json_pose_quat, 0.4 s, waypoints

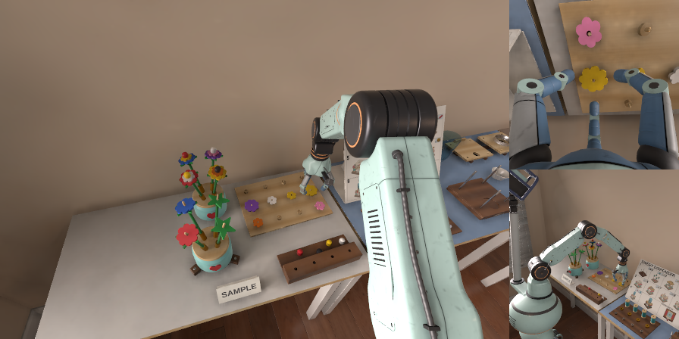R 547 -178 854, 0 0 -100, 53 84 0, 66, tips 0 -41 146, 36 21 146, -35 21 146. Base. Head -16 46. Camera 50 187 1533, 67 -19 -72, -28 -96 0
{"arm": {"position": [0.547, -0.178, 0.854], "rotation": [0.002, -0.278, -0.960, 0.001], "gripper": 0.066, "thumb": [0.000, -0.041, 0.146], "index": [0.036, 0.021, 0.146], "middle": [-0.035, 0.021, 0.146]}, "base": [0.000, 0.000, 0.000], "head": [-0.282, 0.799]}

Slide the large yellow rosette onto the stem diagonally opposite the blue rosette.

{"arm": {"position": [0.548, -0.177, 0.848], "rotation": [-0.003, -0.279, -0.960, 0.001], "gripper": 0.065, "thumb": [0.000, -0.038, 0.146], "index": [0.033, 0.019, 0.146], "middle": [-0.033, 0.019, 0.147]}, "head": [-0.282, 0.797]}
